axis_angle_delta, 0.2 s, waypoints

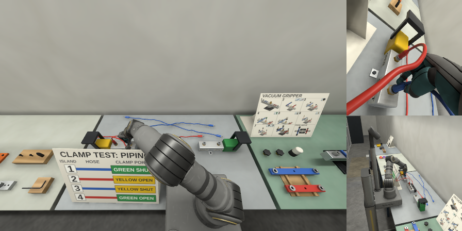R 351 428 89, 2 0 -100, 38 93 1, 0, tips -4 36 100, 16 37 102, 5 39 52. Base. Camera 16 159 701, 66 0 -75, -1 -100 0

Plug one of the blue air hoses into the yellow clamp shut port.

position: 0.1 -0.2 -0.4; rotation: -0.91 -0.31 0.26 0.6; thumb: 1.9 1.7 -0.5; index: 0.2 -1.2 -0.7; middle: 0.0 0.0 0.2
base: 0.0 0.0 0.0
